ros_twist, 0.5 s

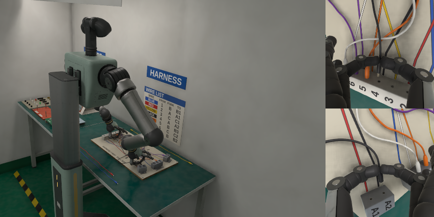R 312 -180 30, 49 3 -87, 83 -31 46, 0, tips 0 -10 129, 23 85 141, 0 8 132, -23 85 142. L 392 208 32, 40 -18 -90, -92 -2 -40, 0, tips 0 10 128, 23 -78 145, 0 -7 131, -23 -78 145. Base. Camera -666 -1316 977, 67 66 -34, 72 -68 9

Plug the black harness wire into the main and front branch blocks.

right_twist: {linear: {x: -0.001, y: -0.009, z: 0.000}, angular: {x: -0.18, y: 0.05, z: -0.07}}
right_gripper: {position: 0.000}
right_thumb: {thumb_x: 0.000, thumb_y: 0.000, thumb_z: 0.000}
right_index: {index_x: 0.000, index_y: 0.006, index_z: -0.003}
right_middle: {middle_x: 0.000, middle_y: 0.000, middle_z: 0.000}
right_ring: {ring_x: 0.000, ring_y: 0.005, ring_z: -0.003}
left_twist: {linear: {x: 0.000, y: 0.000, z: 0.000}, angular: {x: 0.00, y: 0.00, z: 0.00}}
left_gripper: {position: 0.000}
left_thumb: {thumb_x: 0.000, thumb_y: 0.000, thumb_z: 0.000}
left_index: {index_x: 0.000, index_y: 0.000, index_z: 0.000}
left_middle: {middle_x: 0.000, middle_y: 0.000, middle_z: 0.000}
left_ring: {ring_x: 0.000, ring_y: 0.000, ring_z: 0.000}
cmd_vel: {linear: {x: 0.000, y: 0.000}, angular: {z: 0.000}}
